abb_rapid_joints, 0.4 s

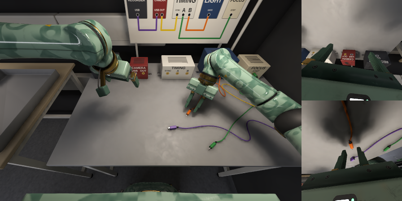R joints 64 37 -52 89 144 -136 -43, 453 -184 40, -41 32 -85, -62 -79 1, 32. L joints 113 38 -99 121 101 -89 97, 496 112 158, 41 -10 -90, 26 97 1, 110. Torso joints 285. Base. Head 0 52. Camera 163 0 463, 61 0 -79, 0 -100 0
T_ROB_R: MoveAbsJ [63.6,37.0,-52.5,89.1,144.0,-135.9,-43.0], vmax, fine, tool0;
T_ROB_R: g_MoveTo 32.0;
T_ROB_L: MoveAbsJ [113.2,38.3,-99.0,120.6,101.3,-89.4,96.7], vmax, fine, tool0;
T_ROB_L: g_MoveTo 110.0;
Set_torso [285.0];
Set_base [0.0,0.0,0.0];
Set_head [0.1,52.1];

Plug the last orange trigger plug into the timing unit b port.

T_ROB_R: MoveAbsJ [62.8,37.1,-51.9,89.3,143.4,-135.5,-43.3], vmax, fine, tool0;
Set_base [0.0,0.1,0.0];
